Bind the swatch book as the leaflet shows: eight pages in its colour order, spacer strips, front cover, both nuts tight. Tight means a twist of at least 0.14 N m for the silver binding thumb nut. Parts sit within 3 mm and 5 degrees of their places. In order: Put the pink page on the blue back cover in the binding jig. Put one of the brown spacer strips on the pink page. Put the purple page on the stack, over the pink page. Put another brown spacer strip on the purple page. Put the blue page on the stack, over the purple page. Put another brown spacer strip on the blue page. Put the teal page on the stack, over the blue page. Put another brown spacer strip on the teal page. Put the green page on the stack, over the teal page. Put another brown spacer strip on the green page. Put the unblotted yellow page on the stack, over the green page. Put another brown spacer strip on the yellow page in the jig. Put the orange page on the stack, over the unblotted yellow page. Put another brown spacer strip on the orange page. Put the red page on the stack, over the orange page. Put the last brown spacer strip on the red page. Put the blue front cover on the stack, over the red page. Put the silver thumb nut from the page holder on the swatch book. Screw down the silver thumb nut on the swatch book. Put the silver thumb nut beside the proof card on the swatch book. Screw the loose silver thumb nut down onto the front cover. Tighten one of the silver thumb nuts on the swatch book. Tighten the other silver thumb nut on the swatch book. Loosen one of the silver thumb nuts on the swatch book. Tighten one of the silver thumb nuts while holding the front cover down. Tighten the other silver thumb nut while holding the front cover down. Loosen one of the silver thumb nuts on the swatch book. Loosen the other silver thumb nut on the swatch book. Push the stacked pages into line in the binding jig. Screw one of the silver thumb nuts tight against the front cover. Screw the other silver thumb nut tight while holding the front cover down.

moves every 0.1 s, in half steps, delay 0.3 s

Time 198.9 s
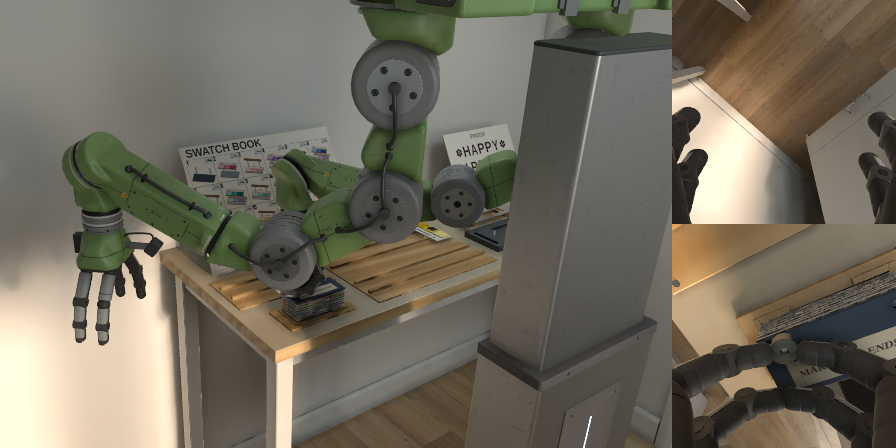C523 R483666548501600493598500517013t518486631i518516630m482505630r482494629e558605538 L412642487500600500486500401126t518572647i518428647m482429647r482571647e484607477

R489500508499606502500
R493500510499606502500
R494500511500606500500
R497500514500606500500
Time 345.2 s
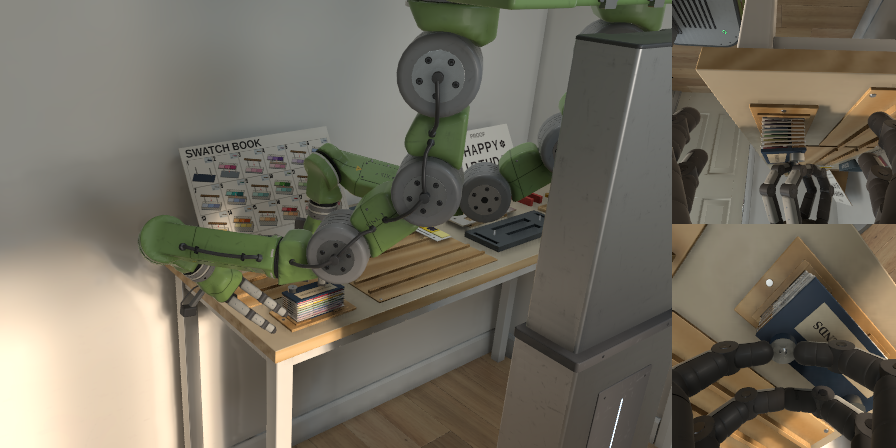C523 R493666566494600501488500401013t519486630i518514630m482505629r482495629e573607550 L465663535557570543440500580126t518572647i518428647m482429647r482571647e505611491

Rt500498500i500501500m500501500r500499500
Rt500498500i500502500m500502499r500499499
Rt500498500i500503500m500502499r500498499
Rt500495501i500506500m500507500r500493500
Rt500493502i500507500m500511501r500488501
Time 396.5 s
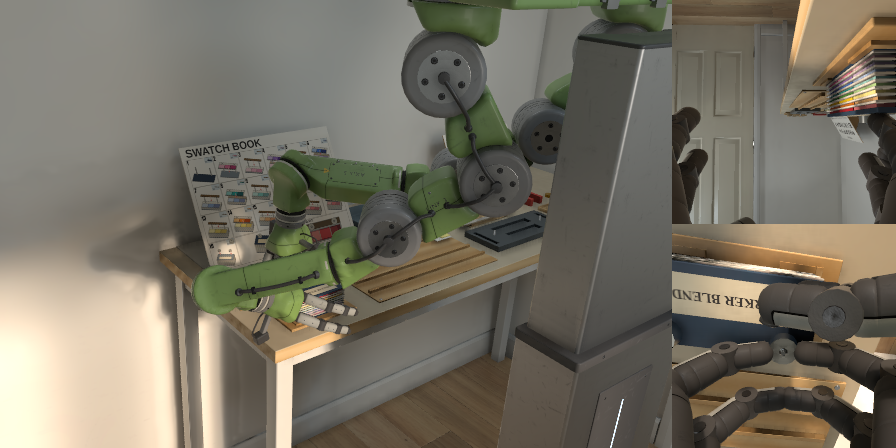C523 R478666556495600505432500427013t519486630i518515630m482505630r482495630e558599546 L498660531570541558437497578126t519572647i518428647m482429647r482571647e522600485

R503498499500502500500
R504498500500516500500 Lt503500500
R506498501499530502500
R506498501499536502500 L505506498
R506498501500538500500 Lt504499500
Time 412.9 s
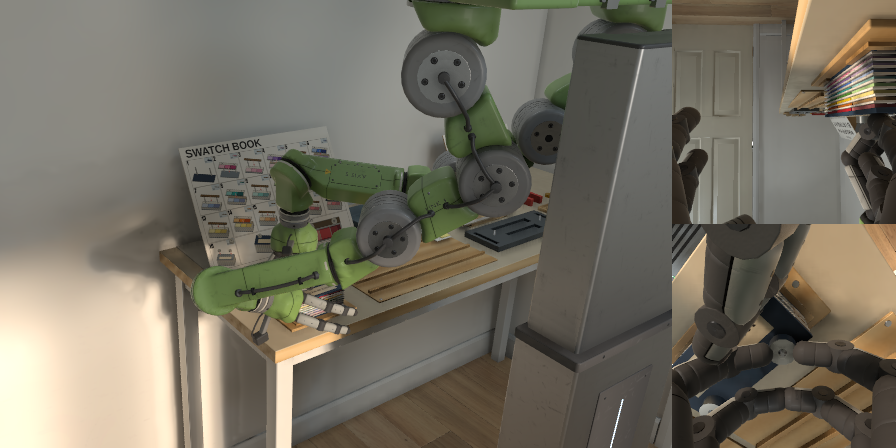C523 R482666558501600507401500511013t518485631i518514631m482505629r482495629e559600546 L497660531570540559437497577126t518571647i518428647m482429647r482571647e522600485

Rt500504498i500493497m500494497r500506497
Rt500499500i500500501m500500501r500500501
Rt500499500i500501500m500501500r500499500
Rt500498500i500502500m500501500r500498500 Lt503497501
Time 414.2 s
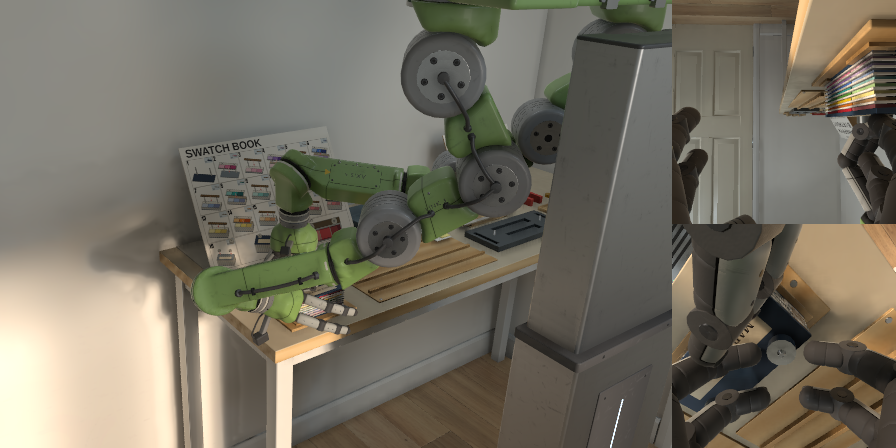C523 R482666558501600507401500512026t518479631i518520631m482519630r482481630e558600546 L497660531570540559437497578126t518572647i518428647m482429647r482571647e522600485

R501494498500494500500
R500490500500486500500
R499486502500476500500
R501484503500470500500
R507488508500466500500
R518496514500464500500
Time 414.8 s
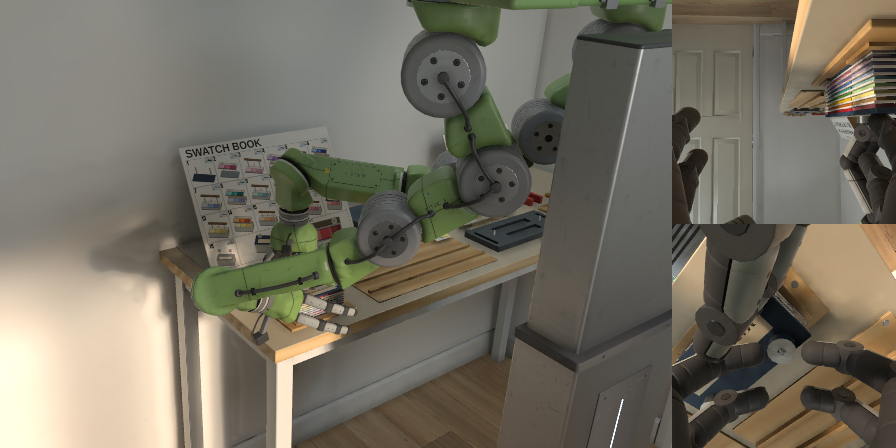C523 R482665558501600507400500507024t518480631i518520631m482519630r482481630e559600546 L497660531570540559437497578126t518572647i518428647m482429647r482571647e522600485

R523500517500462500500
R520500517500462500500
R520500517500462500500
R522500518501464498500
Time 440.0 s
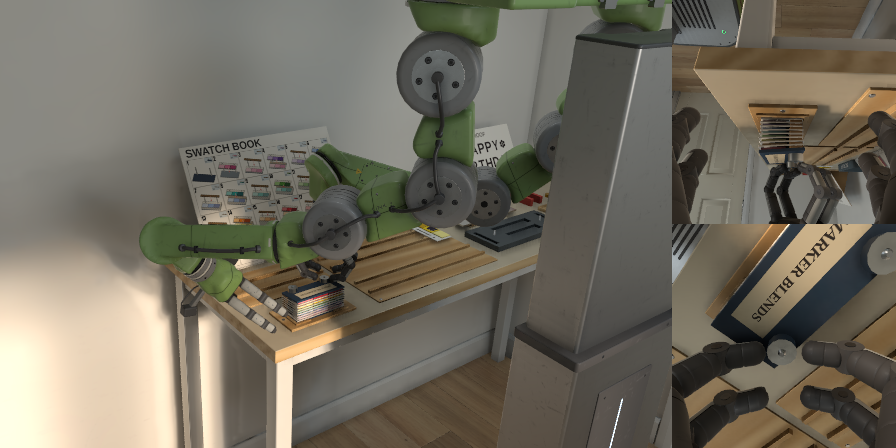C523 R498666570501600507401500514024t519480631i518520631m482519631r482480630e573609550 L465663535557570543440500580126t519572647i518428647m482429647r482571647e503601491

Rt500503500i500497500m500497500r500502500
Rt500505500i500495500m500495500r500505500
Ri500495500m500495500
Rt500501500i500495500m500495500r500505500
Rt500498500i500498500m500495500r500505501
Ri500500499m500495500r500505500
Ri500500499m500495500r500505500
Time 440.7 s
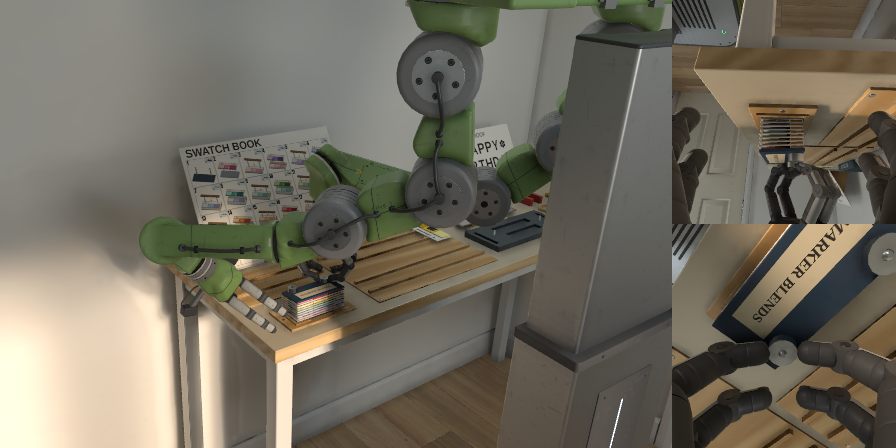C523 R498666570501600507401500514017t519484631i518516631m482515631r482484630e573609550 L465663535557570543440500580126t519572647i518428647m482429647r482571647e503601491

Rm500495500r500505500
R504498500m500495500r500505500
Rm500495500r500505500
Rt500505498i500495498m500496497r500504497
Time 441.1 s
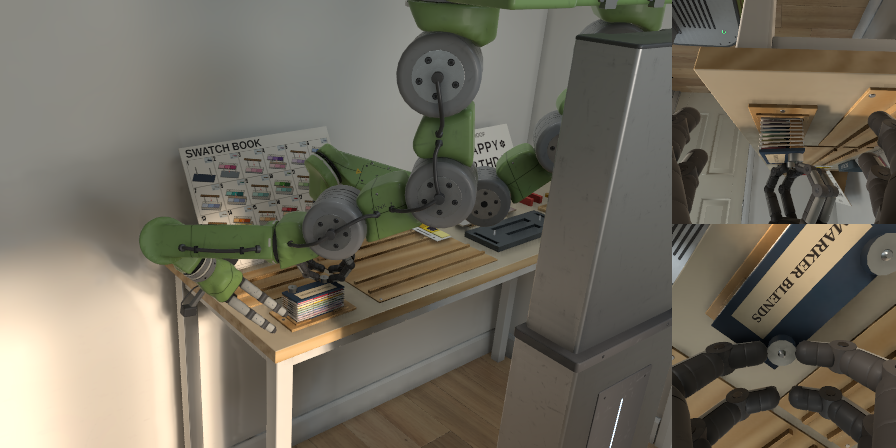C523 R498666570501600507401500514018t519482631i518516631m482510631r482489631e573609550 L465663535557570543440500580126t519572647i518428647m482429647r482571647e503601491

Rt500511494i500486492m500488491r500512491
Rt500516491i500479486m500481484r500519484
Ri500478486m500481485r500519485
Rt499515492i500477486m500479485r500521485
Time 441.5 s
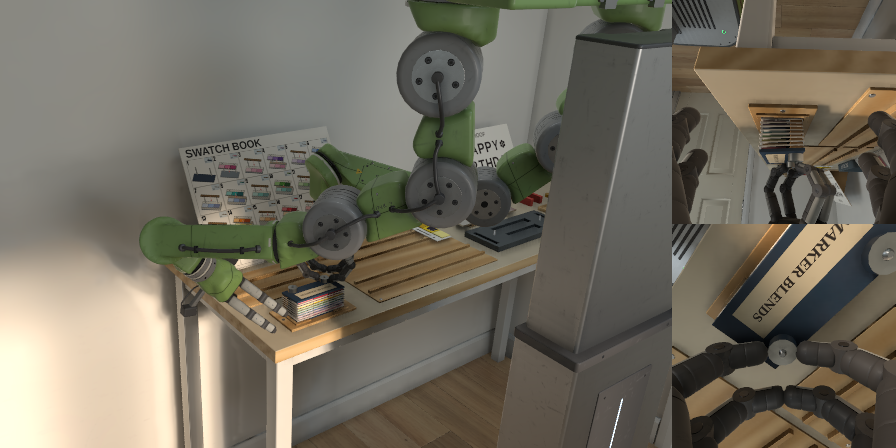C523 R498666570501600507401500514017t519483631i518516631m482506631r482493631e573609550 L465663535557570543440500580126t519572647i518428647m482429647r482571647e503601491

Rt499515491
Ri500477485
hold
hold
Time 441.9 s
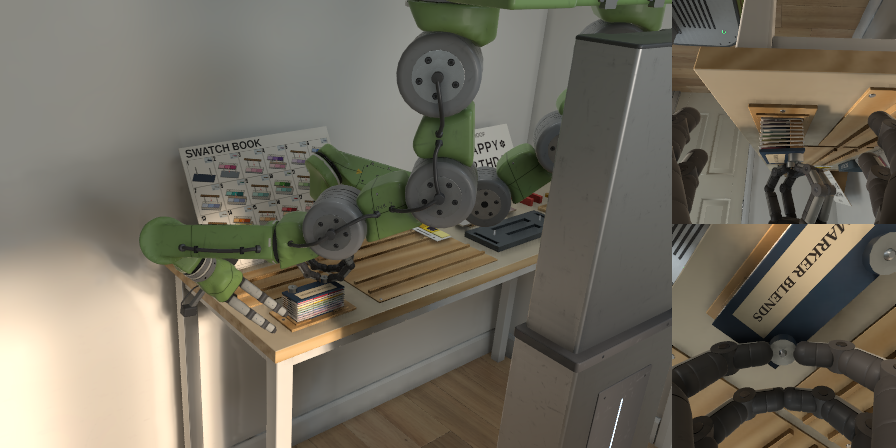C523 R498666570501600507401500514013t519485630i518514630m482505629r482494629e573609550 L465663535557570543440500580126t519572647i518428647m482429647r482571647e503601491

R503498499500506500500
R503498499500512500500
R504498497500514500500
R505498498500514500500
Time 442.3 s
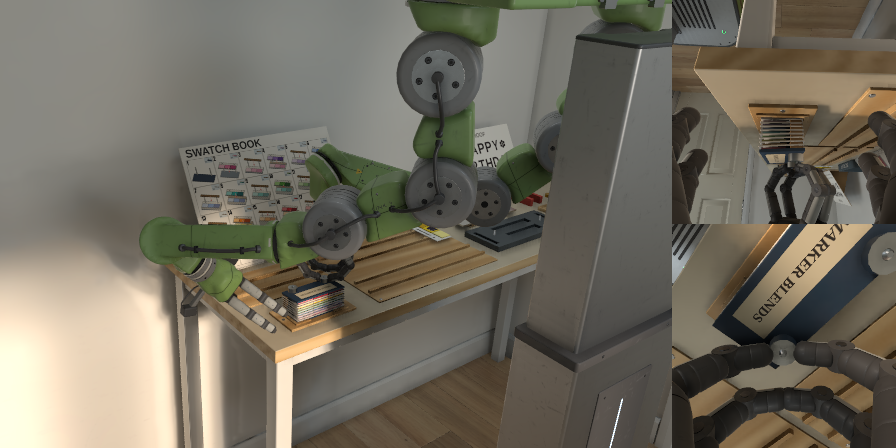C523 R498666570501600507401500514013t518486630i518514630m482505629r482495629e573609550 L465663535557570543440500580126t519572647i518428647m482429647r482571647e503601491

R504498500500514500500
R503500499502512501500
R503498499502508501500
hold
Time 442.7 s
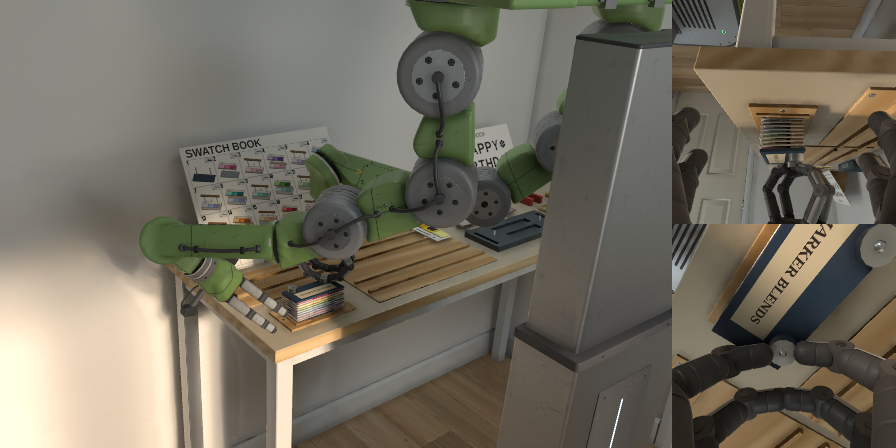C523 R499666570502600506403500524013t518486630i518514630m482505629r482495629e573609550 L465663535557570543440500580126t519572647i518428647m482429647r482571647e503601491

hold
R500500500500494500500
R500500500500486500500
R500498500500484500500
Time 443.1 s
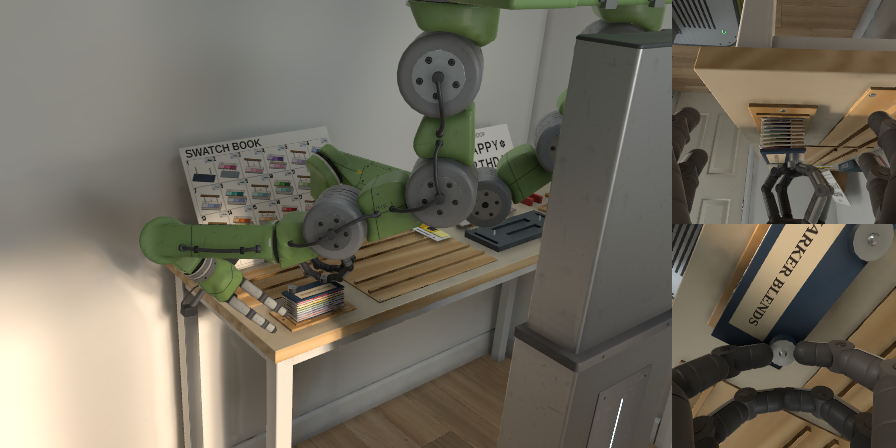C523 R499666570502600507404500529013t518486630i518514630m482505629r482495629e573609550 L465663535557570543440500580126t519572647i518428647m482429647r482571647e503601491

R500498500500484500500
R500498500500486500500
R501498498500488500500
R501498498500492500500
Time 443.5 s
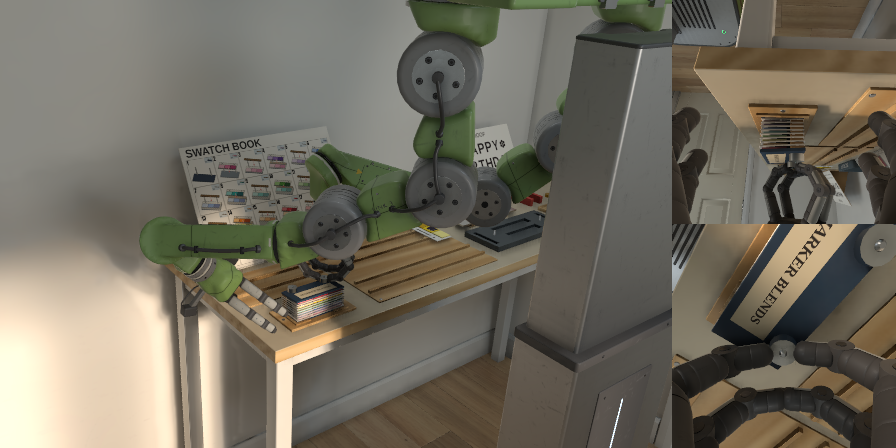C523 R499666570502600507402500521013t518486630i518514630m482505629r482495629e573609550 L465663535557570543440500580126t519572647i518428647m482429647r482571647e503601491

Ri499476484
Ri499477484
Ri499477484
Ri499477484
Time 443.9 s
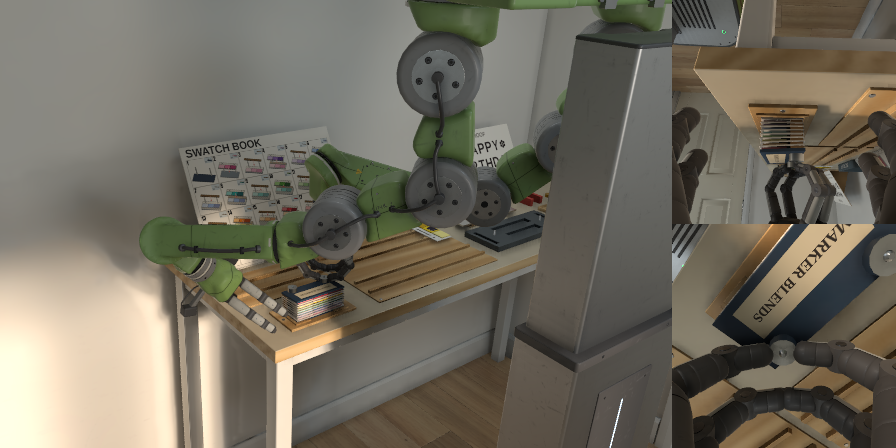C523 R498666570501600507401500513013t518486630i518514630m482505629r482495629e573609550 L465663535557570543440500580126t519572647i518428647m482429647r482571647e503601491

R503500499500506500500i499477484
R505500498500512500500i498477484
R505498498500516500500i498477485
R505498498500516500500i498476484
R504500500500516500500i498477484
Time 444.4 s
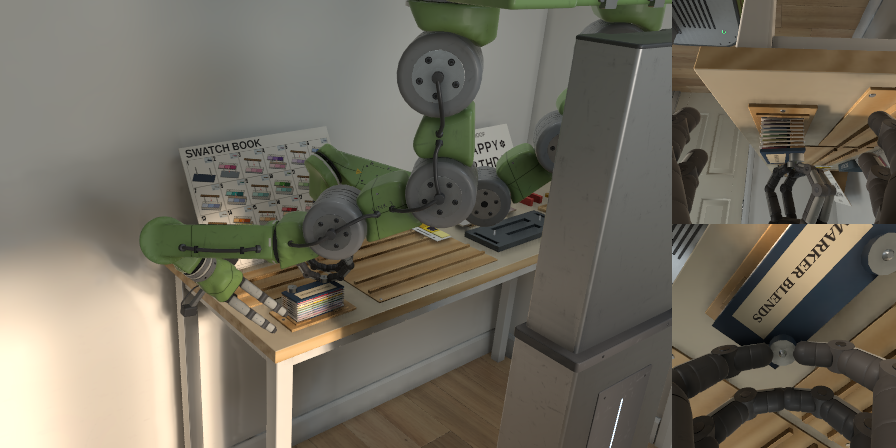C523 R498666570501600507401500516013t518486630i518514630m482505629r482495629e573609550 L465663535557570543440500580126t519572647i518428647m482429647r482571647e503601491

R503500499500514500500i498477484
R503498499500508500500i498477484
Ri498477484
Ri498477484
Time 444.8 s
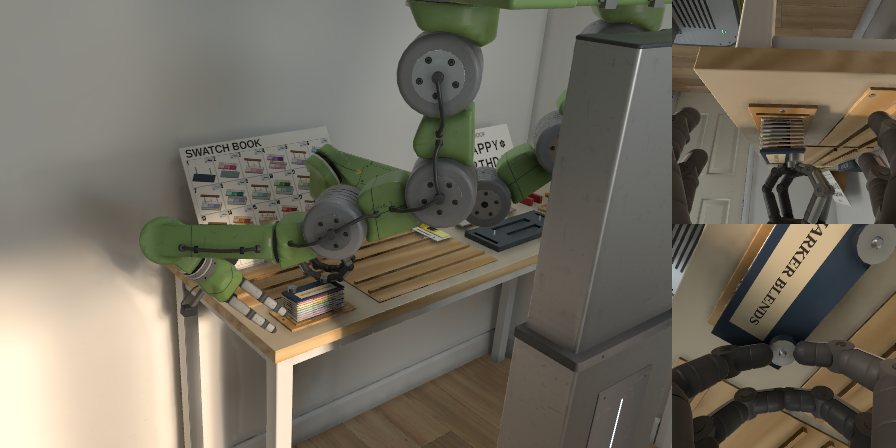C523 R499666570502600507404500527013t518486630i518514630m482505629r482495629e573609550 L465663535557570543440500580126t519572647i518428647m482429647r482571647e503601491

Ri498477484
Ri498477484
R501498498500494500500i498477484
R500500500500488500500i498477484
R500500500500486500500i498477484
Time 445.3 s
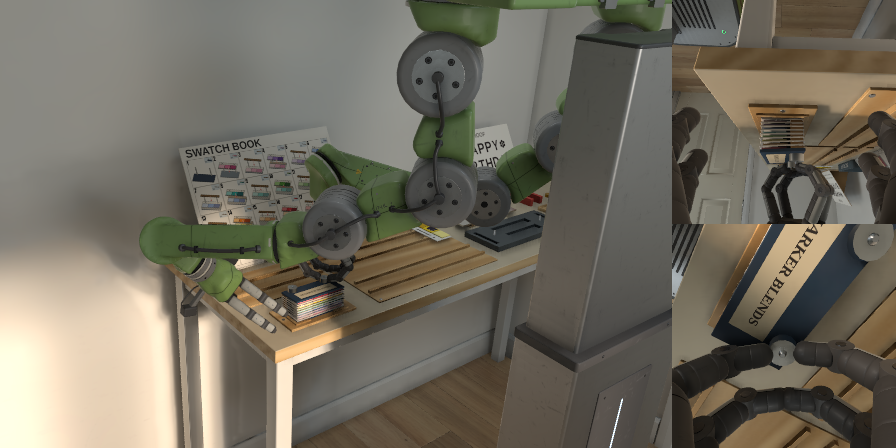C523 R499666570502600507404500529013t518486630i518514630m482505629r482495629e573609550 L465663535557570543440500580126t519572647i518428647m482429647r482571647e503601491

R500498500500484500500i498477484
R500498500500484500500i497477484
R500500500500486500500i497476484
Ri497477484
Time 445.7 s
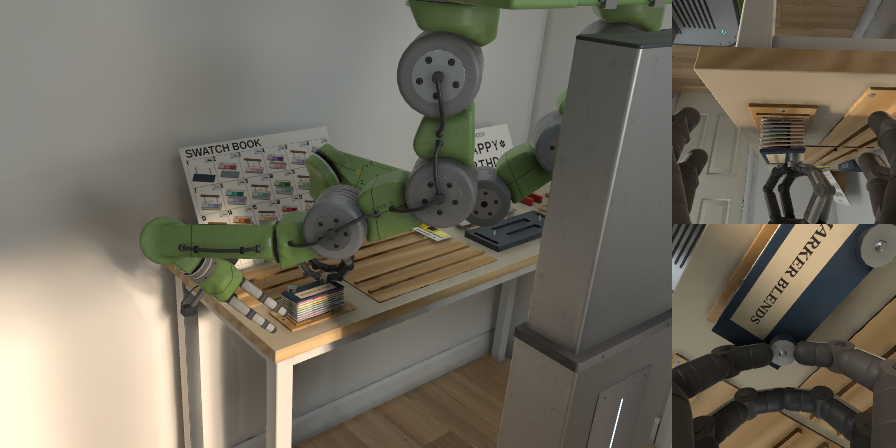C523 R499666570502600507402500520013t518486630i518514630m482505629r482495629e573609550 L465663535557570543440500580126t519572647i518428647m482429647r482571647e503601491

Ri497477484
Rt501515491i497477484
Ri497476484
Ri497477484
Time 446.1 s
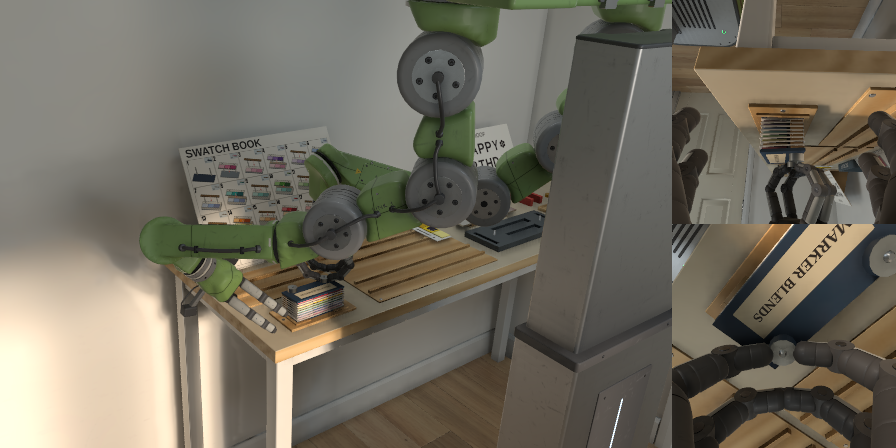C523 R498666570501600507401500513013t518486630i518514630m482505629r482495629e573609550 L465663535557570543440500580126t519572647i518428647m482429647r482571647e503601491

R504498497500506500500i497477484
R505498498500512500500i497477484
R505498498500516500500i497477484
R504498497502518501500i497477484
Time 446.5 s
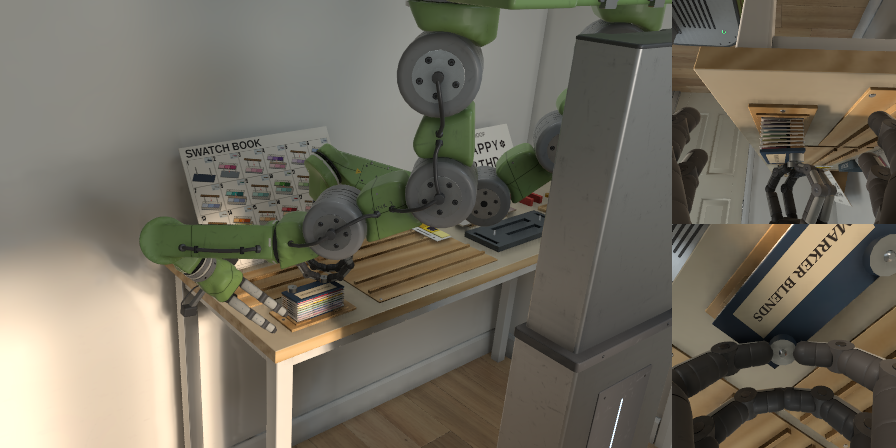C523 R498666570501600507401501513013t519486630i518514630m482505629r482495629e573609550 L465663535557570543440500580126t519572647i518428647m482429647r482571647e503601491

R503498499502516501500i497477484
R503500499500514500500i497477484
R503500499i497477484
Ri497477484
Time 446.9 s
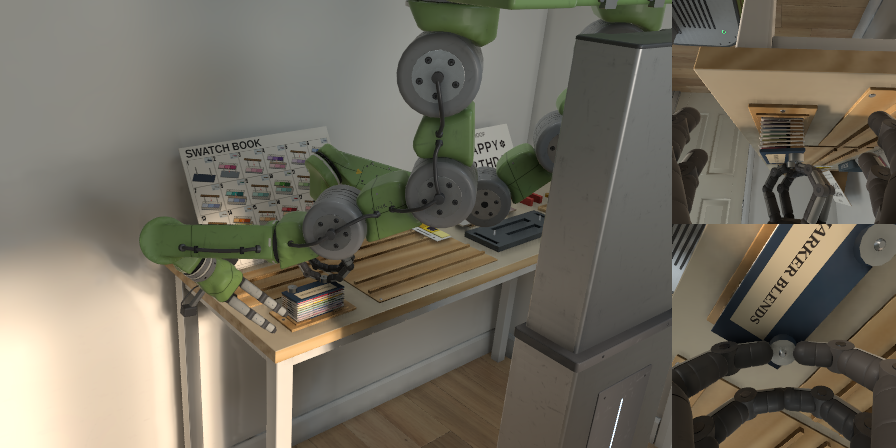C523 R499666570502600507403500525013t519486630i518514630m482505629r482495629e573609550 L465663535557570543440500580126t519572647i518428647m482429647r482571647e503601491

Ri497477484
Ri497477484
Ri497477484
R500498500500490500500i497477484
R498498499500476500500i497477484
R496498500500466500500i497477484
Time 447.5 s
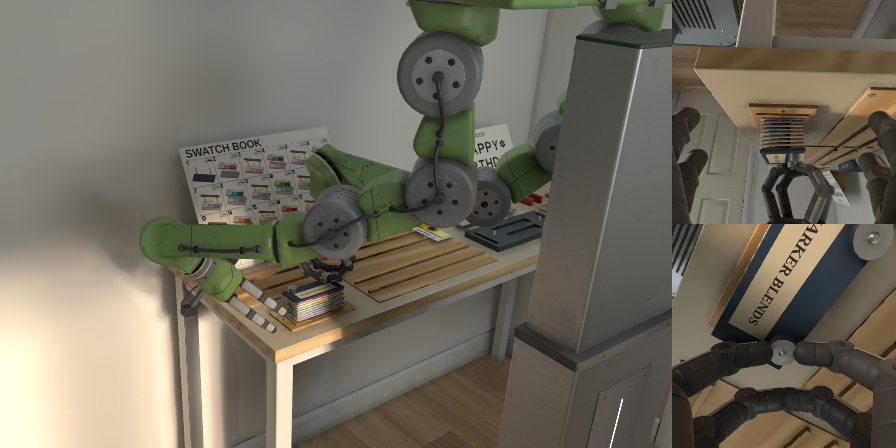C523 R499666570502600507404500529013t519486630i518514630m482505629r482495629e573609550 L465663535557570543440500580126t519572647i518428647m482429647r482571647e503601491

R496498500500456500500i497477484
R495498497500446500500i497477484
R493500496500438500500i497477484
R491500495500430500500i497477484
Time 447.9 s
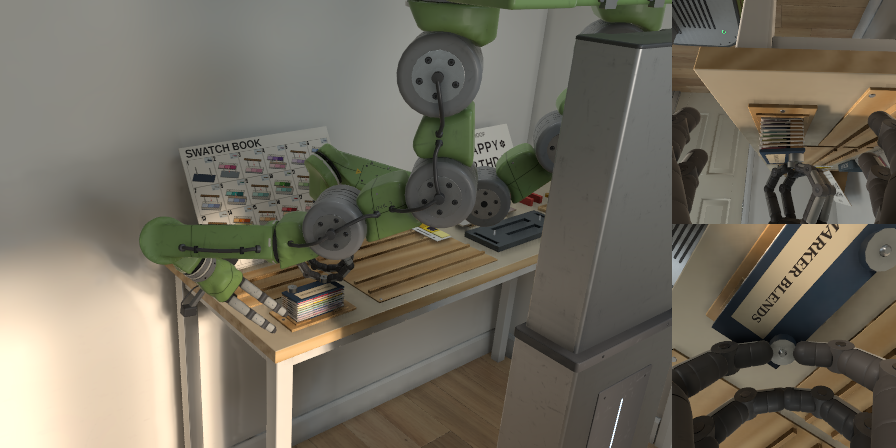C523 R498666570501600507401501514013t519486630i518514630m482505629r482495629e573609550 L465663535557570543440500580126t519572647i518428647m482429647r482571647e503601491

R491498495500424500500i497477484
R492498494500418500500i498477484
R493498492500418500500i498477484
R496498491499430502500i498477484
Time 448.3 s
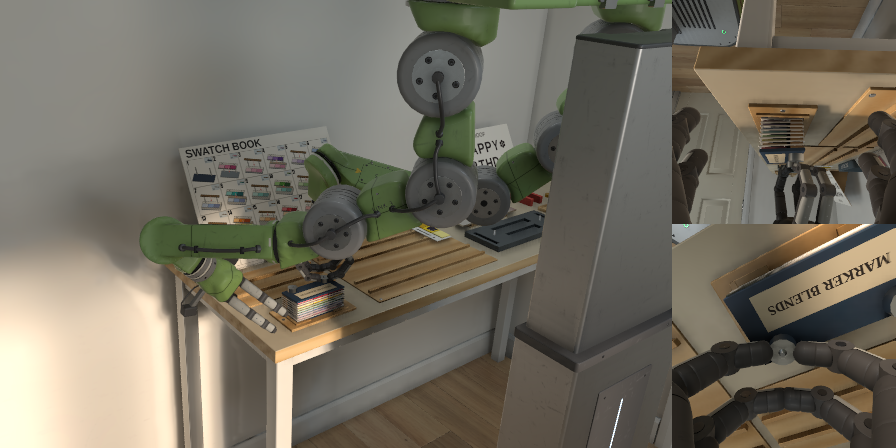C523 R496666570498600507405501468013t519485630i518514630m482505629r482495629e573609550 L465663535557570543440500580126t519572647i518428647m482429647r482571647e503601491

R497498492499442502500i498477484
R498498490500430500500i498477484
R498498487500410500500i498476484
R499498484500402500500i498476484
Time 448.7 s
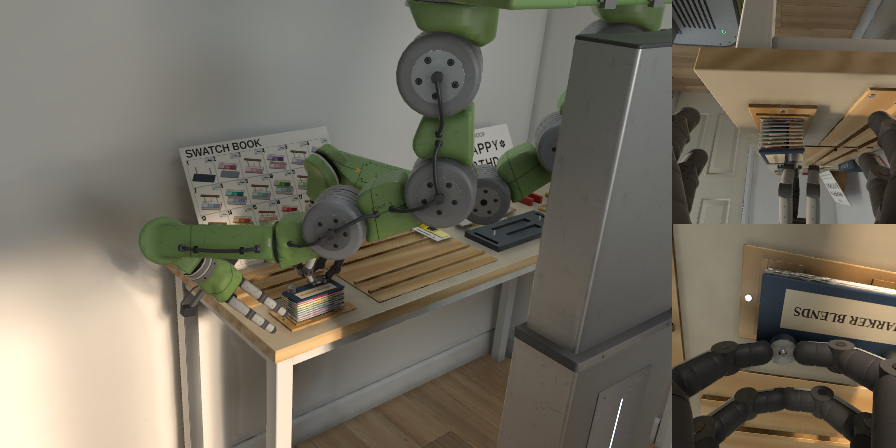C523 R494666568495600504438500422013t519486630i518514630m482505629r482495629e573608550 L465663535557570543440500580126t519572647i518428647m482429647r482571647e503601491

R502500483500400500500i498476484
R506498485500400500500i498477484
R508498484500398500500i498477484
R511498488500398500500i498476484
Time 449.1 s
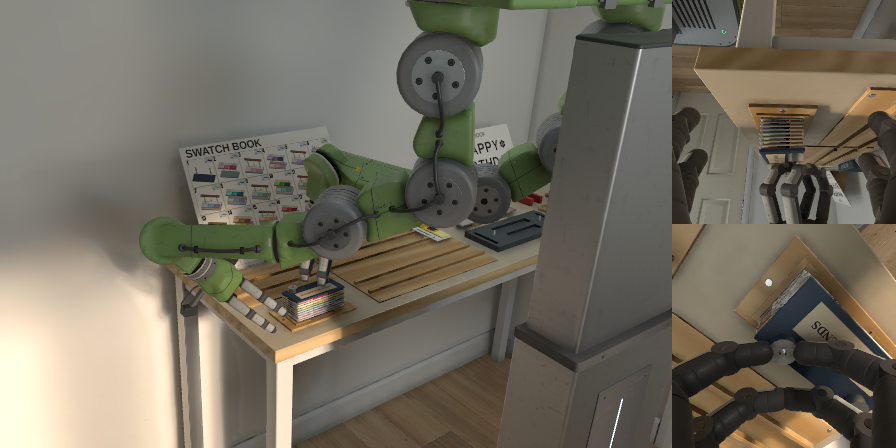C523 R493666565493600500495500400013t519486630i518514630m482505629r482495629e573607550 L465663535557570543440500580126t519572647i518428647m482429647r482571647e503601491

R513498489499400502500i498477484
R514498491499400502500i498476484
R517498493500400500500i498476484
R518498496500398500500i498476484
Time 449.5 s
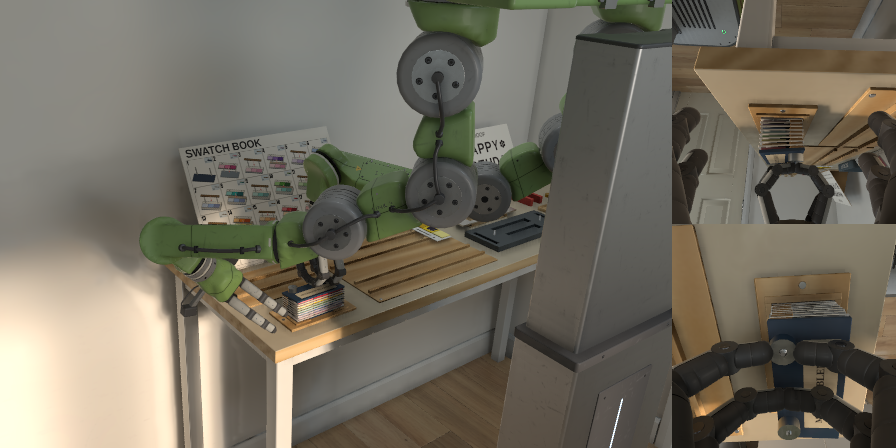C523 R494666562495600495566500425013t519486630i518514630m482505629r482495629e573606550 L465663535557570543440500580126t519572647i518428647m482429647r482571647e503601491

R516498499500398500500i498476484
R517498502500400500500i498476484
R516498504500400500500i498476484
R514500507500398500500i498476484
